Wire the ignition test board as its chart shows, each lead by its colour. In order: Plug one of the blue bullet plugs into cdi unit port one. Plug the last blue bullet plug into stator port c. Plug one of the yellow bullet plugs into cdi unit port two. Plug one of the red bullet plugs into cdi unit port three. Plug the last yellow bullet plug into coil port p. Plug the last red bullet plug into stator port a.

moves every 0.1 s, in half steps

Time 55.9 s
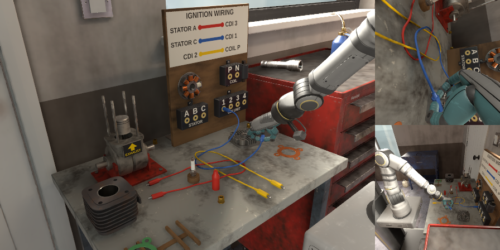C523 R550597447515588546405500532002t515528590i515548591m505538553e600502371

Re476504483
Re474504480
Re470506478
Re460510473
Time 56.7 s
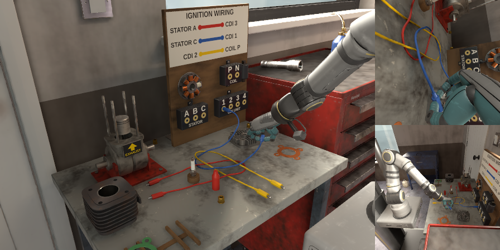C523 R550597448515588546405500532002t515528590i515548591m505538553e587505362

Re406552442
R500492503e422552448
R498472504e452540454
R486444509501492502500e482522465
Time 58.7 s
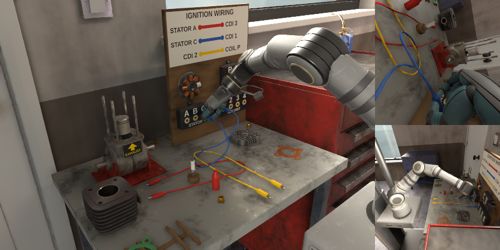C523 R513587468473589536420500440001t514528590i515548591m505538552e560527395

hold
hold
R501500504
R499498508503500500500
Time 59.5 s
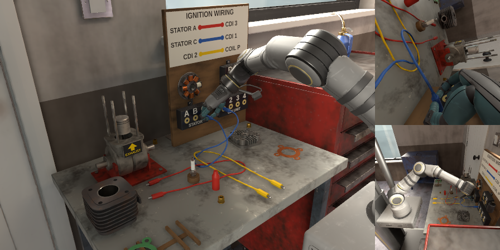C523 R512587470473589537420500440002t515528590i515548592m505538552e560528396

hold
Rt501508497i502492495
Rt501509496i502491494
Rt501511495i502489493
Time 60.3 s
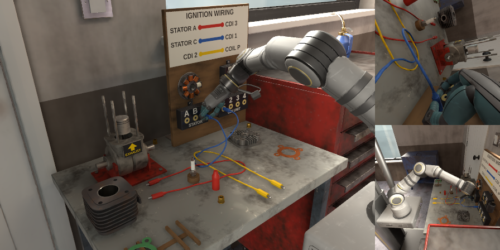C523 R511587470473589537420500440001t515529589i516548591m505538553e560529396

R494500515t503522487i505479484
R492500519
R491500520
R490500523
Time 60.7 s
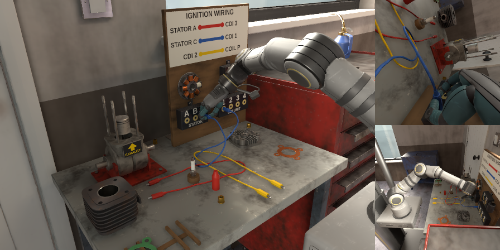C523 R510587471473589537420500440000t517531588i516548591m505538553e560530398

R490500523
hold
hold
R496498514500502500500
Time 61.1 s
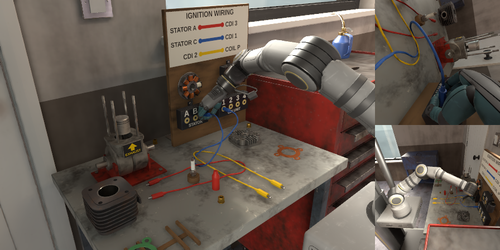C523 R509588473473589537420501440000t518535588i516543589m505538553e560531399

Rt500518488i504482486m500500499
hold
Rt500518487i504481485
R501492507t501519486i505480484
R499494506t500517489i504482487
R501498504t499515491i503485489
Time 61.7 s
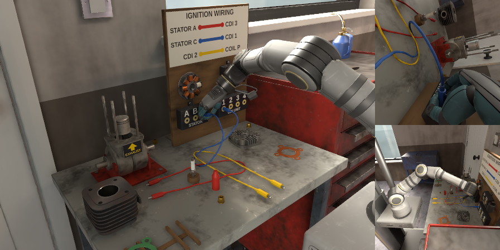C523 R509588473473589537420501440000t519535589i516542591m505537552e560531399

R500502503t499513492i503487490
R501506502t499512492i503488491
R502510499t498511493i502489492
R502514499t498511494
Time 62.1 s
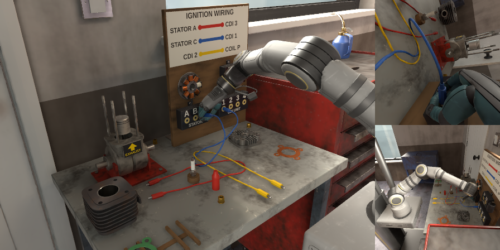C523 R509589473473589537420501441000t518535590i516542591m505538552e560531399

R502514499t498507496i502493495
R502512499t497504498i501496497
R502508499
hold
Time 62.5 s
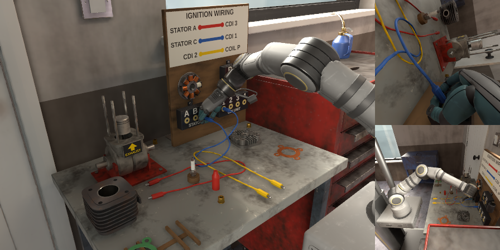C523 R509591473473589537420500441000t517535590i517543592m505538552e559532399

hold
Rt499505497i500494496
Rt499506496i500493495
Rt500507496i501492495
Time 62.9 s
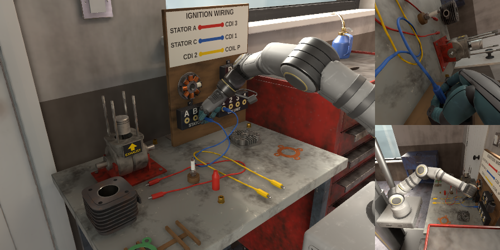C523 R509591473473589537420500441000t516535590i517543592m505538552e559532399

Rt500508495i502491494
Rt500509495i501490494
R506498492t500508495i502491494m500501499
R516498482t500509495m500501500
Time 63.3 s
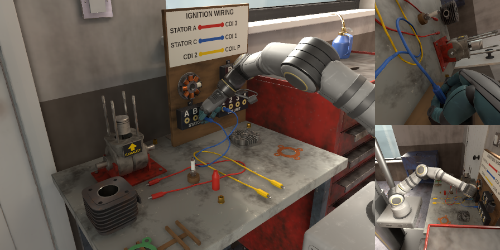C523 R510591473473589537420500441000t516535590i516542592m505538552e559532399

R531500465
R545500451t501510494i503489493m500500501
R559504439500506500500t501512493i503488491
R568506435499516498500t501513492i503487490
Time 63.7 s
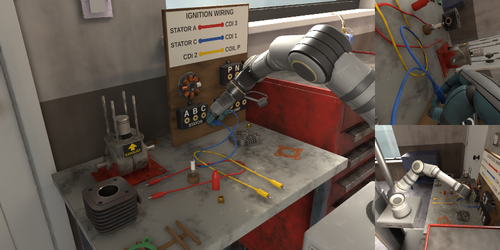C523 R517591465473589538419500442000t516535590i516542592m505538552e561526393

R571512435499528498500t502515491i504486489
R572514439496538498500t502515490e536444427
R570520446496544498500
R567522453496548498500
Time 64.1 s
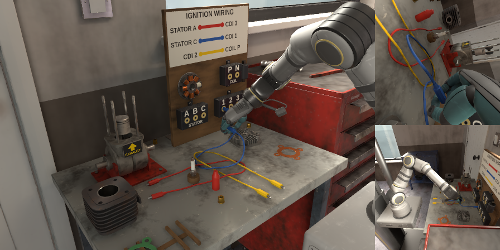C523 R528594456482589541409500459000t516535590i516542592m505538552e566516382

R566528457496550498500
R565532463497550500500i504485488
R566540467496546498500
R567546471497542500500e525484474
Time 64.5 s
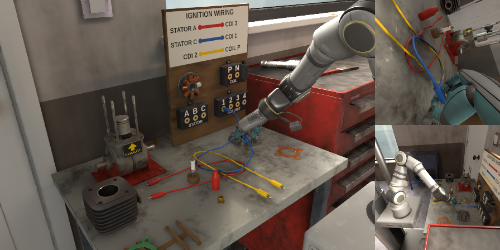C523 R539599450493590543401500485000t516535590i516542592m505538552e574510374

R559546478497532500500t501512492i503488490m500500501
R549542484497522500500t500507496i501493495m500497504
R532530492t499496500i499505499m500499508
Rt499488501i499513500m500499508
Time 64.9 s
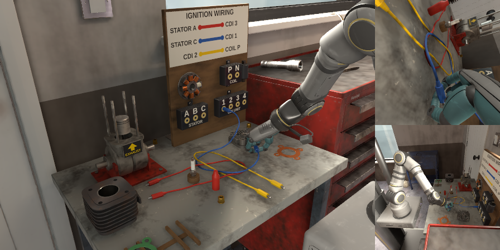C523 R546605447498591542400500497000t516534590i517545592m505536557e575510372

R507506499t498483501i497517500m500500507
Rt498481501i497522499m500500506
Rt498481503i496524499
Rt498485505i496523502m500501503
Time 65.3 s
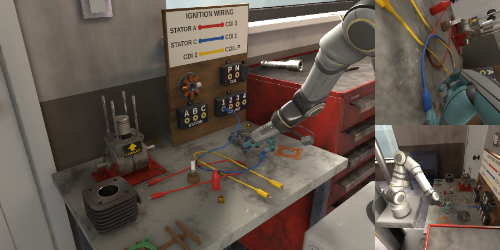C523 R547606447499591542400500497028t513513592i513571592m505536564e575510373

Rt499489504i499509504m500501500
Ri500500504m500500499
Ri501495502
hold
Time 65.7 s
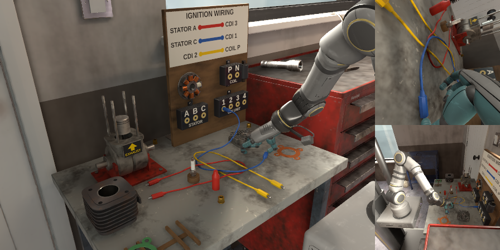C523 R547606447499591542400500497039t513504596i512575596m505537563e575510373

hold
Ri500499500
R504500502
R507500502
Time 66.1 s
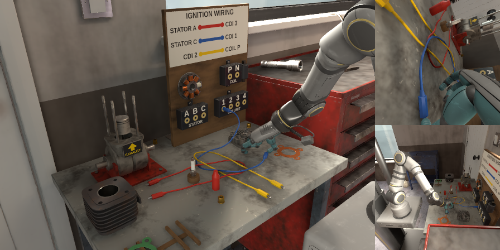C523 R547606447499591542400500497038t513504596i512574596m505536563e575510373

R508500501
hold
hold
hold
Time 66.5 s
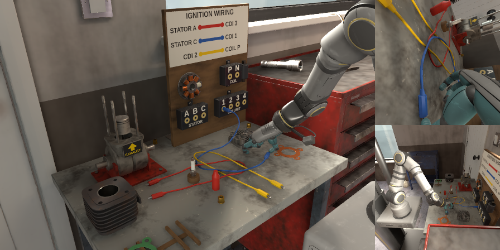C523 R548606447499591542400500497038t513504596i512574596m505536563e575510373

hold
hold
R500492503e499494498
R500478503e499480498
R500462503e499464498
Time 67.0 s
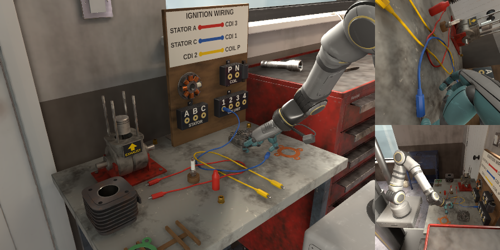C523 R548604447499591542400500497038t513504596i512574596m505536563e575509373

R501446502e505448496
R501434502e512440496
R500436500e510438497
R500436500e507438497
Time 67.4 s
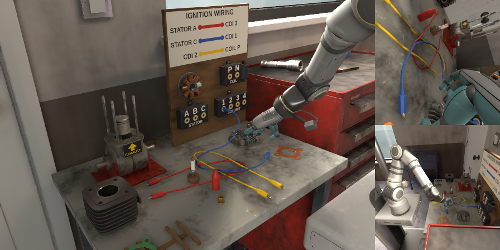C523 R548594447499591542400500497038t513504596i512574596m505536563e576500372

R500440500e502440499
R501442502e500442500
R501444502e500444500
R501444502e500446500
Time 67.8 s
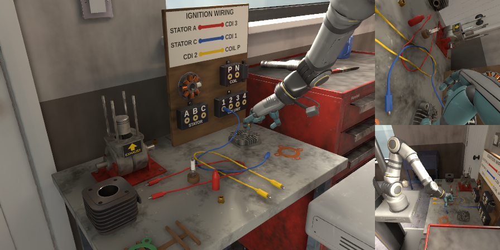C523 R548585447499591542400500497038t513504596i512574596m505536563e577491372

R501446502e500446500
R501446502e500446500
R500448500e498446501
R501446502e500444500
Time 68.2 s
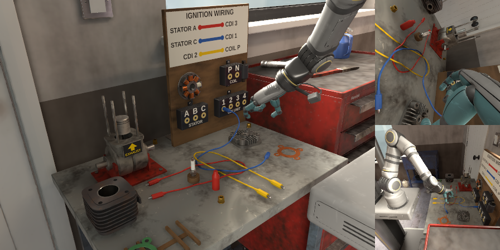C523 R548577447499591542400500497038t513504596i512574596m505536563e577482372

R501448502e496446501
R501458502e485452504
R500474503e485468504
R498488501
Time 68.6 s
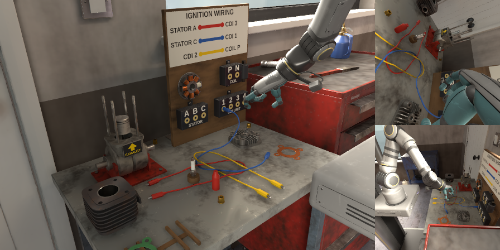C523 R548570447499591542400500497038t513504596i512574596m505536563e575475373

hold
hold
R504510499500506500500t500502498i500498498
R506524498500512500500t500507495i501492495
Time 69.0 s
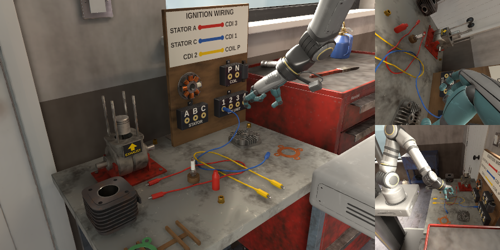C523 R548571447499591542400500498037t513505595i512573595m505536563e575474373

R508540494500520500500t501512495i501488495
R506550492500528500500t501511497i501489497
R508558491500536500500t501510498i501491499
R510560490500542500500t501509499
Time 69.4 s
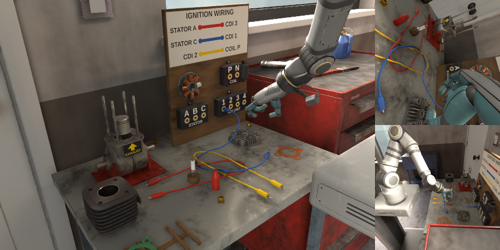C523 R549579445506591542401500514018t514518591i514560591m505536563e570477372

R511564491500546500500i501495500e439548472
R512568490500546500500t500499500i500499499m500500499e432560470
R512580490500540500500t500500499i501493498m500500498
R512590490500530500500t500499500i500498500m500500499
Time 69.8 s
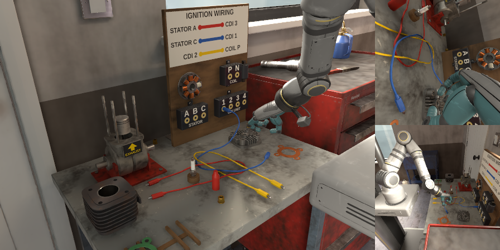C523 R551590443515591539407500537013t514521590i515555590m505537562e560486368

R511594491500518500500t500502500i500499501
R511592494t500504499i500497499
R507576497t500501501i500501501m500500501
R504560499t500504499i500496499m499500500e465566508
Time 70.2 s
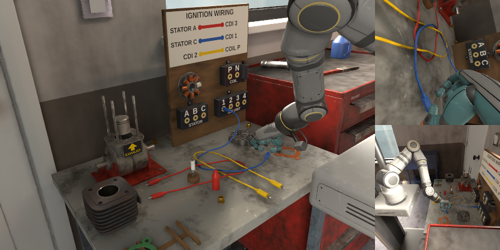C523 R552604442518591538409500542009t514523590i515554591m505536562e549500369

R501536502t500500501i499502501m500500501
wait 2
Rt500499500i500501500
hold
Rt501505500i501495500
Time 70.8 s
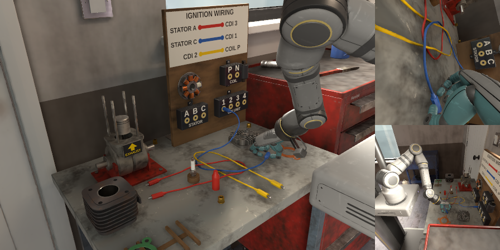C523 R552608442518591538409500542010t514523590i514556591m505536563e547505370

hold
hold
Rt500502500i500495500
Ri500495500
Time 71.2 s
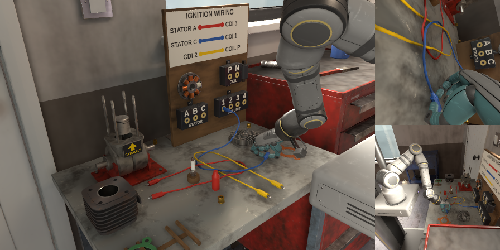C523 R552608442518591538409500542003t515528591i515551592m505536563e547505370

Rt500496500i500499500
Rt500503497i501496497m500500499
Rt501510494i502491494m500500497
Rt502515492i503487491
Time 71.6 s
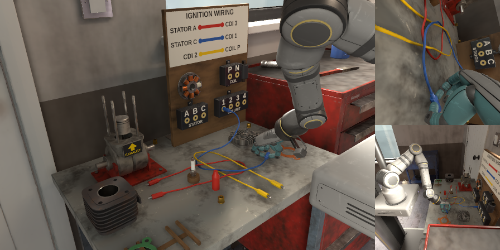C523 R552607442518591538409500542002t515527590i516548591m506536562e547505370

Rm500500497
R500496500t502515492i503486491m500500497
R500490500t501512495i502489495
R500482500t500507497i501493497m500500497
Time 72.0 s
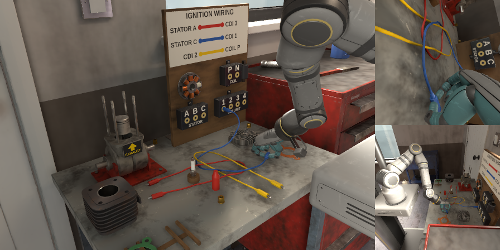C523 R552607442518591538409500542002t515527590i516548591m506537558e547505369

R501474502
R501468502m500500497
R501464502
R503468500
